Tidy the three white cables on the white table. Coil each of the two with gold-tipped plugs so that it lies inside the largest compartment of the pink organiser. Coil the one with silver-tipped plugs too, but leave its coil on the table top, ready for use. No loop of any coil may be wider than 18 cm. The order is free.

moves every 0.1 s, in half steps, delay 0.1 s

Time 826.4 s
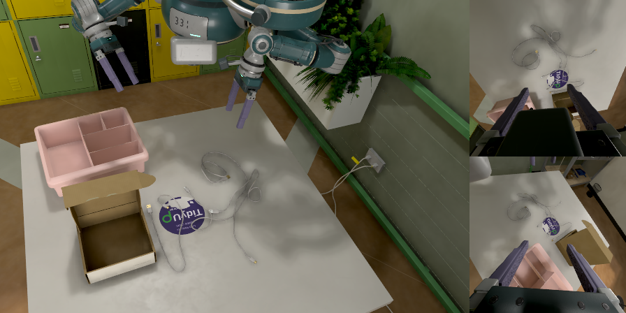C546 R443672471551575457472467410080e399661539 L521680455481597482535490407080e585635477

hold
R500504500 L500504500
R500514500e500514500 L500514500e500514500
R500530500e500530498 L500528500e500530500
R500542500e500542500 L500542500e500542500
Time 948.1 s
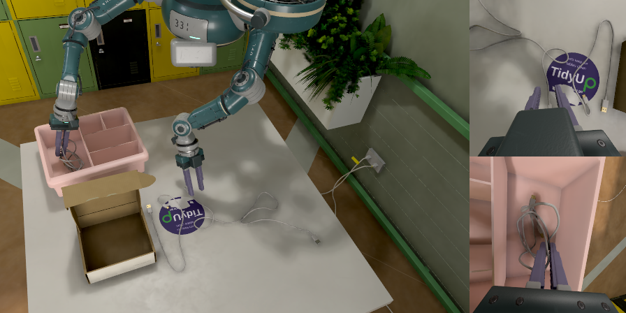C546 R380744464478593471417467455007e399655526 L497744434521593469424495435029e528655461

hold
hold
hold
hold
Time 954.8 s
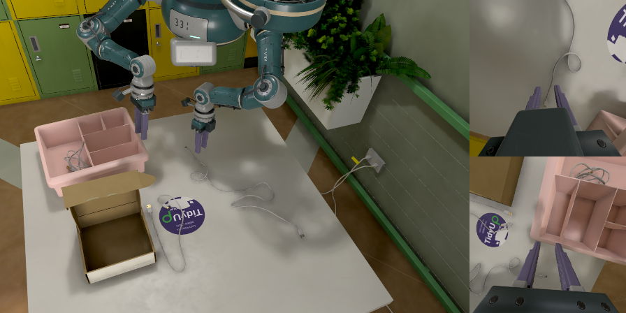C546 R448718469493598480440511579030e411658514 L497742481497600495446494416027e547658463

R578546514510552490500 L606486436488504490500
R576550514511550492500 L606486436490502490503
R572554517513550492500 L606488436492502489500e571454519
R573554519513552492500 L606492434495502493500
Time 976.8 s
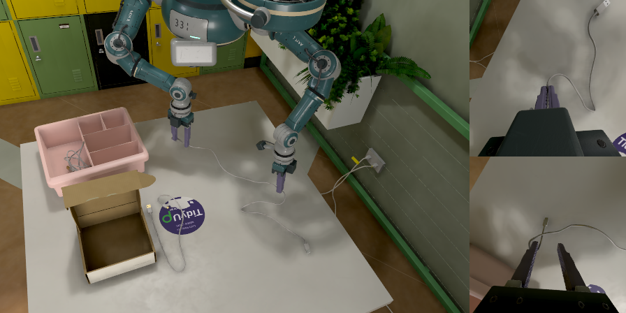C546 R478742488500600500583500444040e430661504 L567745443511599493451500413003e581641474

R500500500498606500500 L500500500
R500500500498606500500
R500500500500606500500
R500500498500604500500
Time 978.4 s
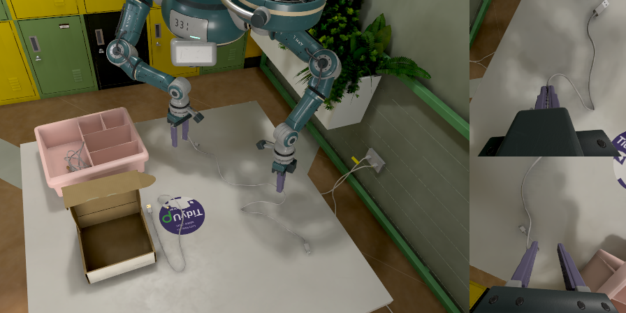C546 R478742488500600500436500423040e430672514 L567744443511599493451500413003e582641474

hold
hold
hold
hold
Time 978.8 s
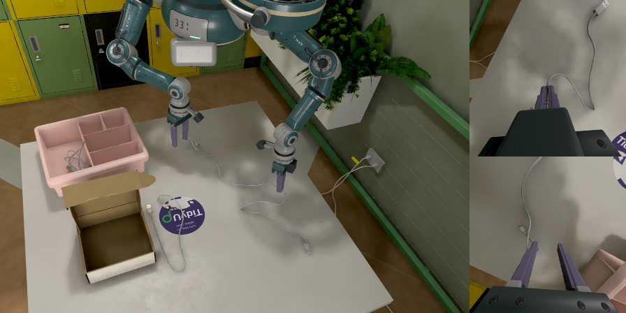C546 R478742488500600500437500423040e430672514 L567744443511599493451500413003e582641474

hold
hold
hold
hold
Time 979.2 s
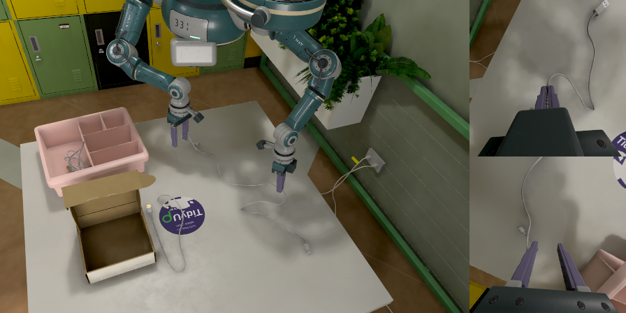C546 R478742488500600500437500423040e430672514 L567744443511599493451500413003e582641474

hold
hold
hold
hold
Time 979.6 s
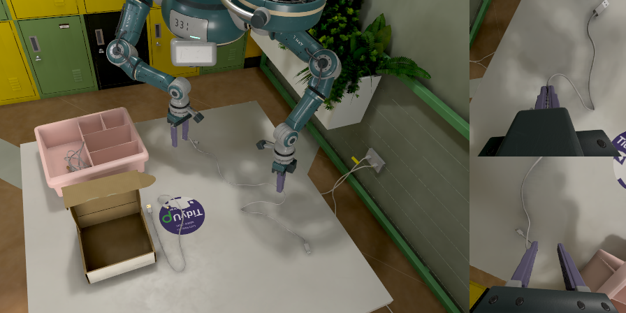C546 R478742488500600500437500423040e430672514 L567744443511599493451500413003e582641474

hold
hold
hold
hold
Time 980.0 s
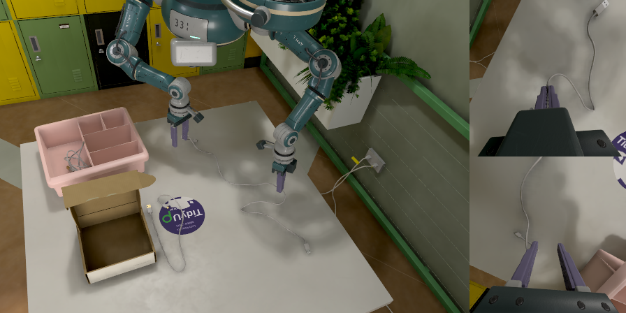C546 R478742488500600500437500423040e430672514 L567744443511599493451500413003e582641474

hold
hold
hold
hold
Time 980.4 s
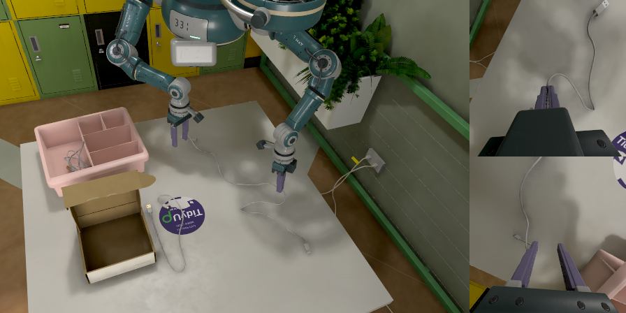C546 R478742488500600500437500423040e430672514 L567744443511599493451500413003e582641474

hold
R491504485500494500500 L500506500
R484508468500488500500 L500512500
R484514458500480500500 L498514500
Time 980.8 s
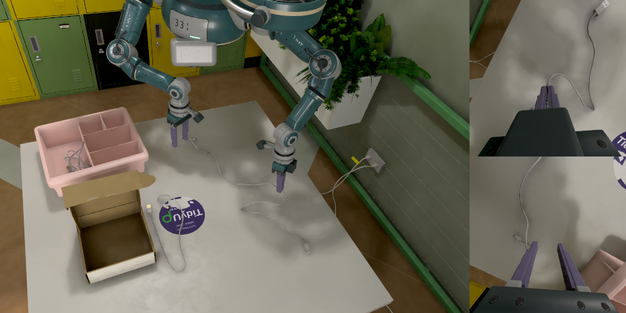C546 R477742487500600500438500422040e429672513 L567745443511599493451500413003e581641473

R492518455500474500500 L500514500
R501520453500472500500 L502514500
R508520454500472500500 L500514500
R515520459498476500500 L500510500
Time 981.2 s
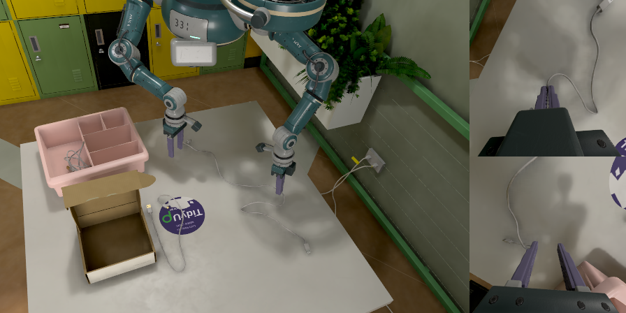C546 R475746478500600500452500412040e433669509 L567748443511599493451500413003e580643473

R520516466498480500500 L500508500
R519508480
R517500491 L500502498
R510488500500506500500
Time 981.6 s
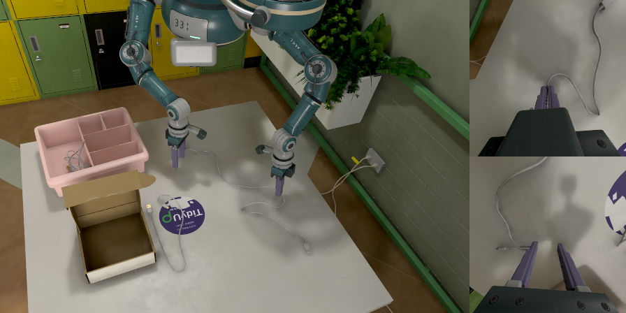C546 R479749471500600500465500406040e442668506 L567750443511599493451500413003e579644472

R507476507500516500500
R502466510500530498500
R498466513500540500500
R498478509500528500500
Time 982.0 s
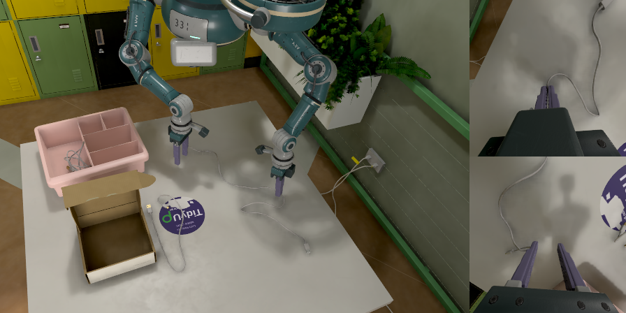C546 R481745472500600500454500411040e441667506 L567750443511599493451500413003e579644472

R501492504500510500500
hold
hold
R493502505500538500500e496514513
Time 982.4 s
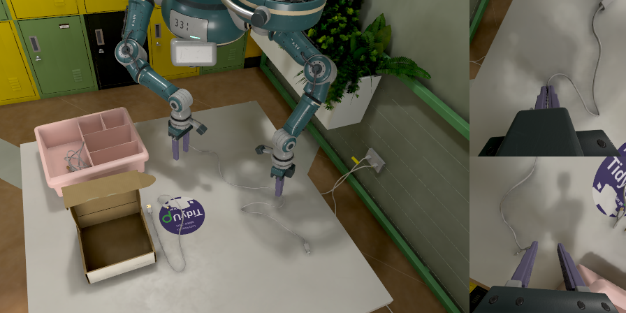C546 R481742473500600500443500418040e438667506 L567750443511599493451500413003e579644472

R488500512500576500500
R487500517500592502500
R491500516499594504500
R495500517497594505500
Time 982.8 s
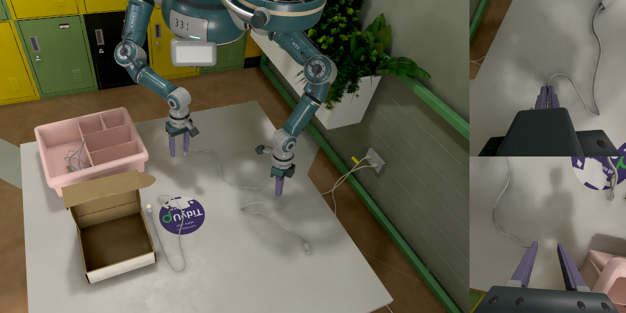C546 R479742475499600500414500449040e437670510 L567750443511599493451500413003e579644472

R497500519499592504500
R500498520501594508500
R504498520502594512500e521506502 L500500500
R508498519504594511500e521496490
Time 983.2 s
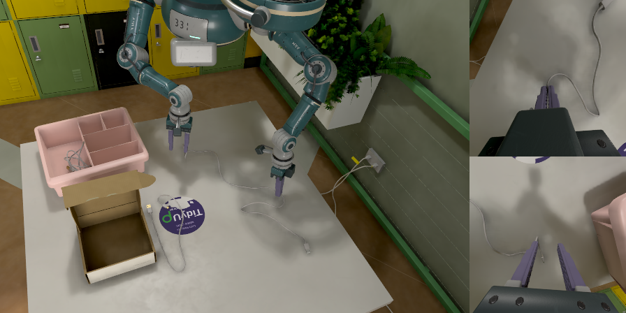C546 R478741479496600501401495516040e438675514 L567750443511599493451500413003e579644472

R509498515506592511500e519488484
R516498509508594509500e530490486
R521498506510594508500e532490488
R527496501511594506500e533490490
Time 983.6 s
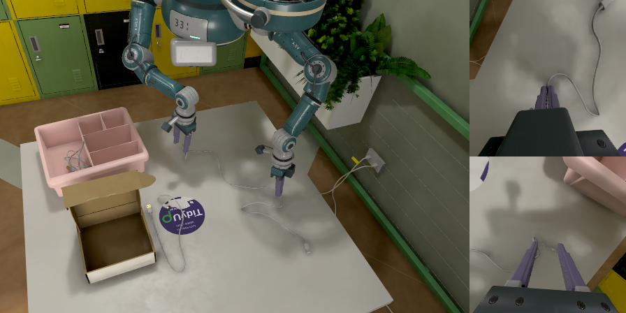C546 R479741482491599509428487569040e443673511 L567750443511599493451500413003e579644472

R528496497509594504500
R528498495506592501500
R527500493504592499500
R526500487502592500500
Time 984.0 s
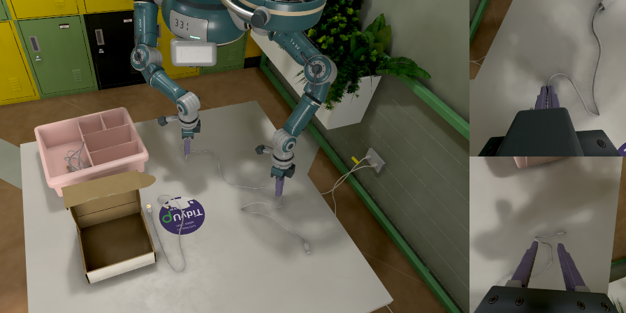C546 R486740482499598521498479598040e450672510 L567750443511599493451500413003e579644472

R526500485502588500500
R522502486502554500500
R514504489500520500500
R509502492
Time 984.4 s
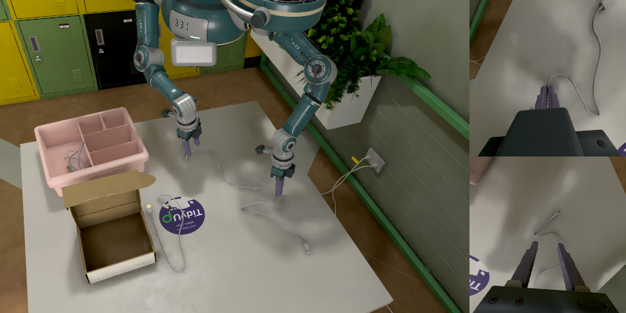C546 R491741479512597520551477583040e452673512 L567750443511599493451500413003e579644472

hold
hold
hold
R501500506494474501507
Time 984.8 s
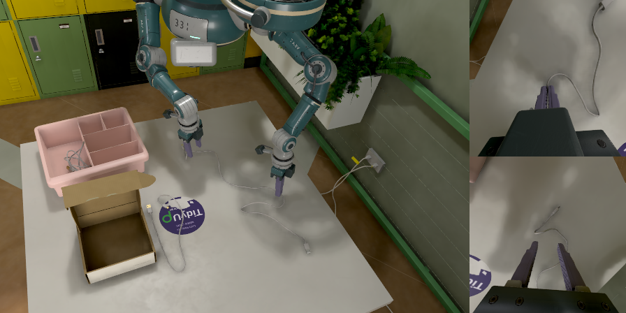C546 R492741478512597519552478582040e453673511 L567750443511599493451500413003e579644472

R504500509486446501517
R505502513482426501500
R505502515480416502528
R507502515478412502500
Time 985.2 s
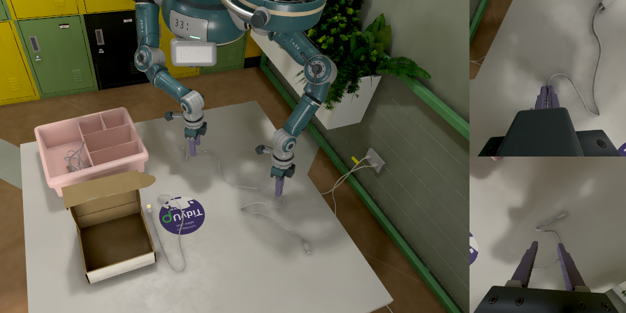C546 R493741480504599512514487598042e452674512 L567750443511599493451500413003e579644472

R507502515480410502525
R509504517486408501500
R509504517494408499511
R509506517498408500500
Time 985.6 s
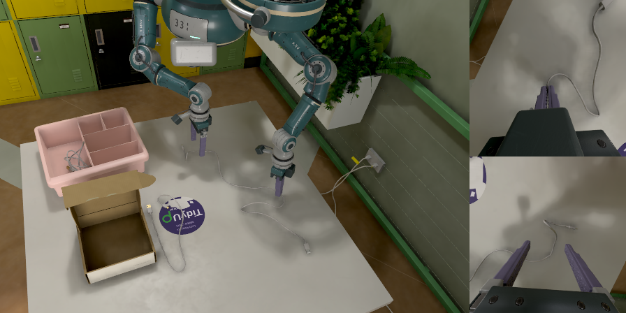C546 R494742483500600501457499590072e448674513 L567750443511599493451500413003e579644472

R507506515500410500500
R507504515502420500500
R506506511502434500500
R503516508500462500500
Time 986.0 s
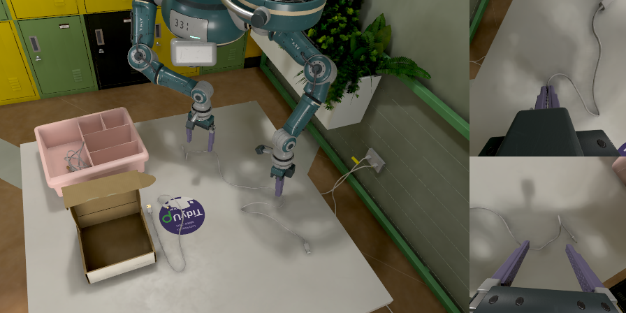C546 R496743487500600500408500540076e447672510 L567750443511599493451500413003e579644472

R502528502500486500500
R500538502
R500540500
R500536500
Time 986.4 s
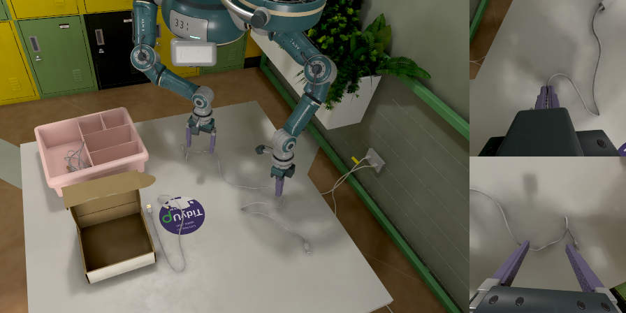C546 R496749488499600500404499529076e449673511 L567750443511599493451500413003e579644472

R500526500
R500514500500498498500
R500506498500488498500
R498502498500460500500 L498498502
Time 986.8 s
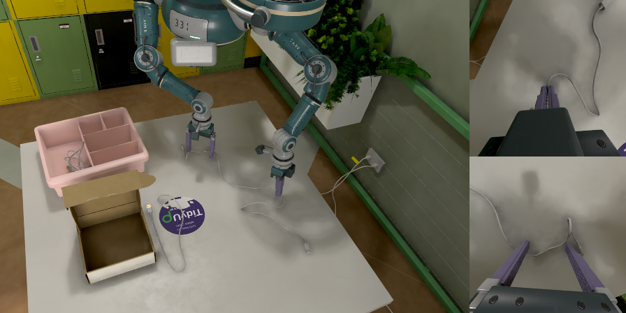C546 R497754488500600500404500528076e451674512 L567750443511599493451500413003e579644472

R498500500500432500500 L496494503
R494500501500414500500 L498492500
R490500502500408500500 L500492500
R484500501500406500500 L500494500
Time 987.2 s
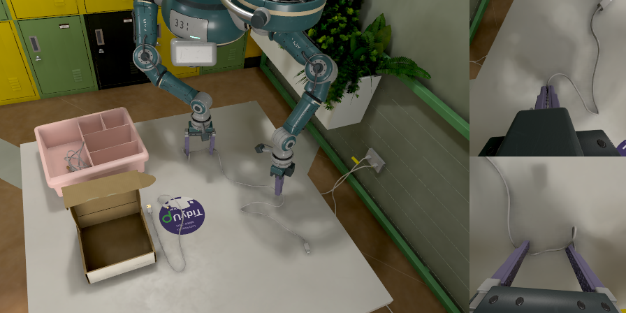C546 R496754488500600500403500477076e450672510 L566749443511599493451500413003e579644472

R478500502500406500500 L500494500
R473500499500406500500 L500494500
R473500497500412500500 L500494500
R481500497500444500500 L500496500
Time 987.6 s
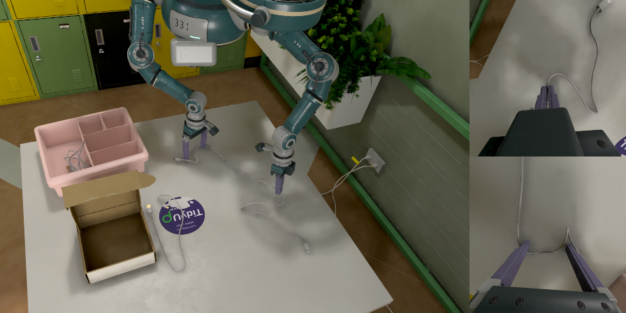C546 R492754488500600500434500425076e446669507 L566747443511599493451500413003e580643473

hold
hold
hold
hold
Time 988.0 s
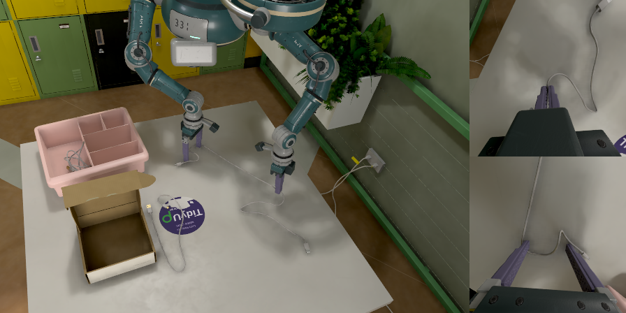C546 R490754487501600499454500411076e444668506 L566747443511599493451500413003e580643473

hold
hold
hold
R496502501500456502500 L485498507501502504500
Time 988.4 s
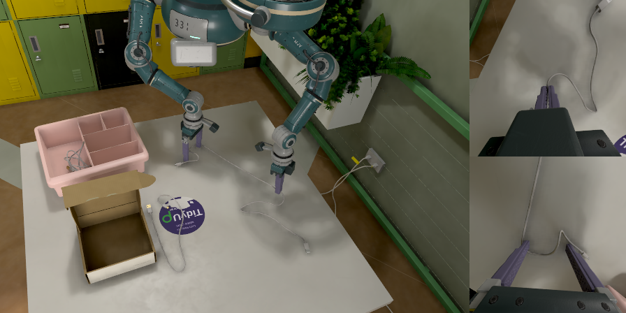C546 R490754487501600499454500411076e444668506 L566747443511599493451500413003e580643473

R496502501500410502500 L466498514503502506500
R498500500500392502500 L462500515503502506500
R498500500500390502500 L466502512503502506500
R496500501500390502503e503494495 L472500511503502504500
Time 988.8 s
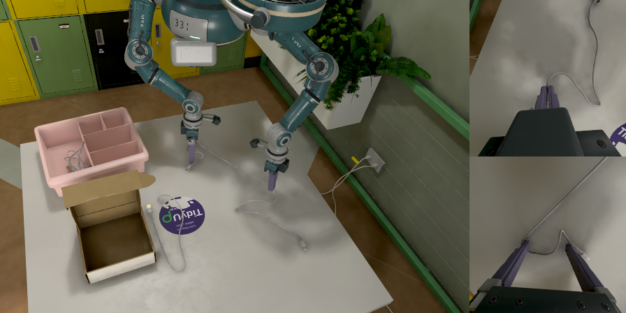C546 R490754487501600499513499401075e445665504 L559747446507600495450499414003e580643472

R496500501500390502500 L477500508503502504500
R498500500502388502500e502502502 L481502506
R500500498500390502500 L484502503500502502500
R500502500500392500500e500504502 L483500505501502504500
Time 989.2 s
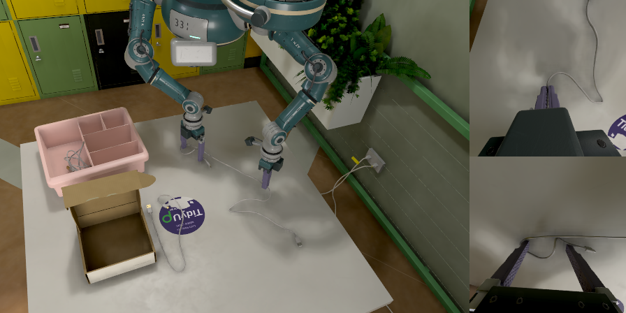C546 R489754487500600500581500441078e445664503 L554747448504600497449500414003e579643472

R500500500500392500500 L479500508503500504500
R500500500500392502500e500502502 L472502511503500504500
R500500498500390502500 L464502515503502506500
R498500500500390500500e498502502 L461502519506502509500
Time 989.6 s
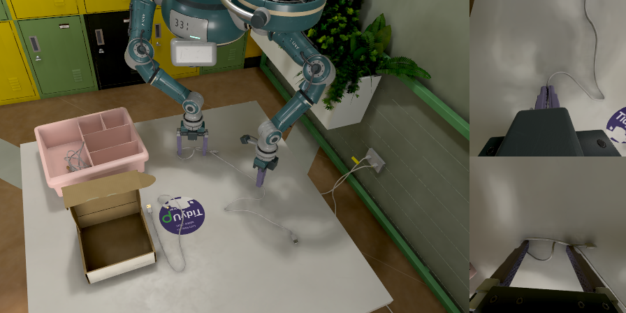C546 R489754487500600500599500517078e446664503 L549747450501600498448499415003e578644471

R498500498500390500500 L459502520506502509500
R496502501500390502500 L457502520506502511500
R498502500500396502500 L461500519506500509500
R496500503500434502500 L476500511503500506500
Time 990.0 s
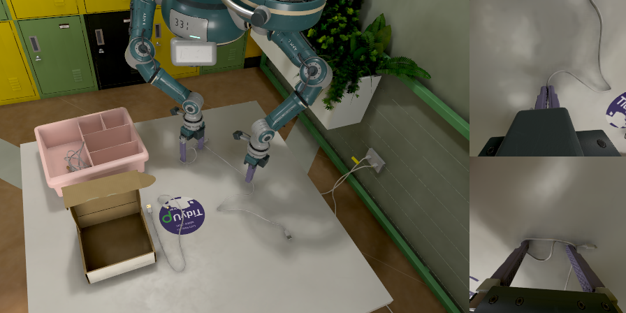C546 R489754486500600499557500582077e446663502 L540748455494600503447500415003e576645470

R496500503500474502500
L504500497500500500500
hold
hold
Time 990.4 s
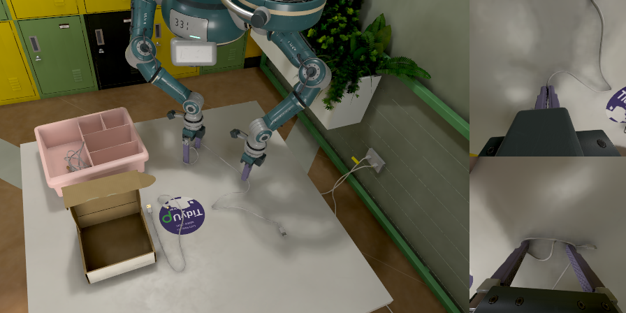C546 R490754486500600499540501592077e447661502 L537748456492600505447500415003e575646469

hold
hold
hold
hold
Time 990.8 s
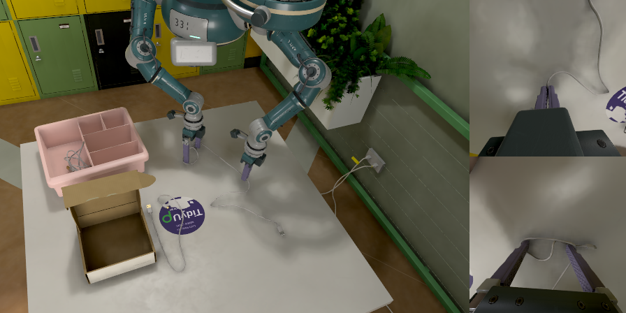C546 R490754486500600499540501592077e447661502 L537748456492600505447500415003e575646469

hold
hold
hold
hold
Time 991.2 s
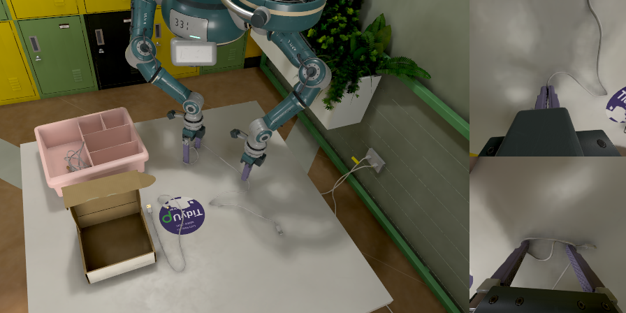C546 R490754486500600499540501592077e447661502 L537748456492600505447500415003e575646469

hold
hold
hold
hold
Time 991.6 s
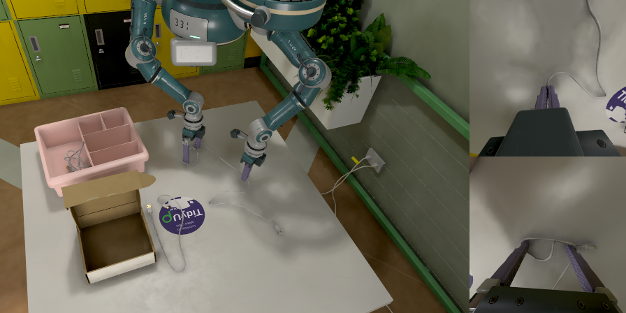C546 R490754486500600499540501592077e447661502 L537748456492600505447500415003e575646469

hold
hold
hold
hold
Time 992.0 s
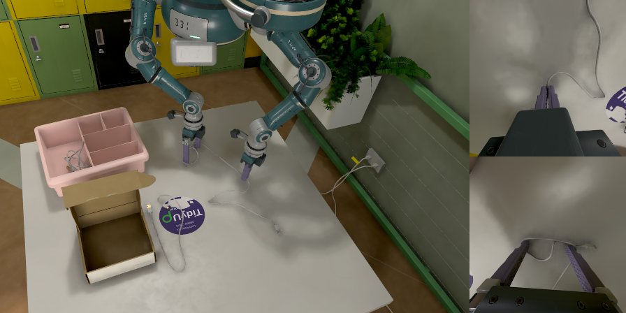C546 R490754486500600499540501592077e447661502 L537748456492600505447500415003e575646469

hold
hold
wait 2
R496502503502502500495
R496502503502514500500 L504500497
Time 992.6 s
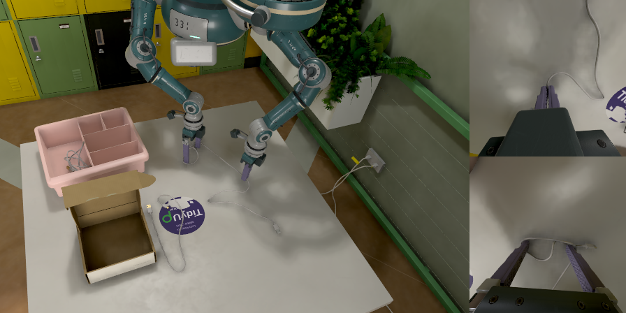C546 R490754486500600499540501592077e447661502 L537748456492600505447500415003e575646469

R496500503500524500490 L502500498
R498500502500528500490
R500500500500524500490 L498500500
R502500498500514500490 L498506500500500502500
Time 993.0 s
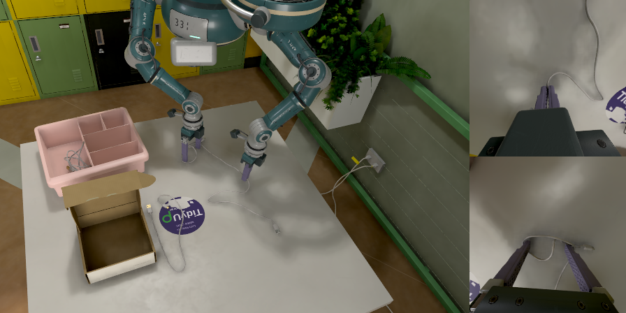C546 R489754486500600500553500585067e446662502 L537748456492600504447500415003e575646469

R504500499500504500490 L500514500
R504500499500500500490 L500516502
R504500499 L500514500
R502494500500500500490
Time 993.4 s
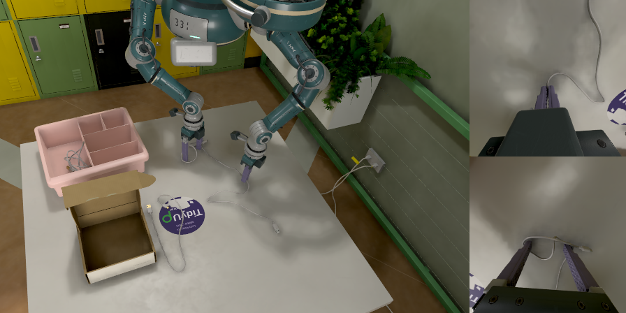C546 R490754486500600500558500582061e447662502 L537750456492600505447500415003e574647469

R502486500
R500476498e489492494
R500468500e486488490
R500462500500500500490e486482488
